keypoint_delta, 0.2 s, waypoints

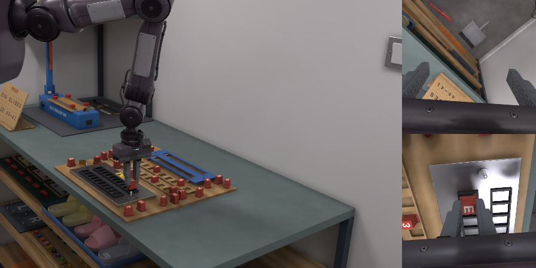R -178 623 1442, 0 100 0, -77 0 -63, 19. L -895 319 1827, 0 100 0, -99 0 13, 110. Base. Camera 683, 2 31 95, 100 -5 0

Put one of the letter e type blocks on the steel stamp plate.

R500503501487499488516499512 L500500500500500500500500500 B500500500
